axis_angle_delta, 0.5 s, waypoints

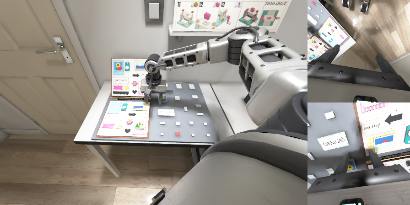R 461 -292 853, 0 0 -100, 60 80 0, 59. L 388 110 1228, 0 0 -100, 0 100 0, 110. Base. Head -35 46. Camera 106 -46 1291, 57 -40 -72, -57 -82 0

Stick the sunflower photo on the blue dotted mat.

right position: 1.3 -7.0 -1.0; rotation: -0.94 0.23 0.27 0.3
left position: 0.0 0.0 0.0
base: 0.0 0.0 0.0
head: 0.3 -0.2
